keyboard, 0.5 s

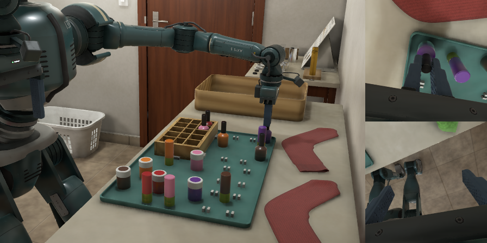R -289 251 695, 0 100 0, -46 0 -89, 110. L 275 444 1267, 0 100 0, -30 0 -96, 15. Base. Camera 520, 1 33 94, 100 -2 0

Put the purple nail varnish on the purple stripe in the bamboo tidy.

L> a22 r64 s4 x6
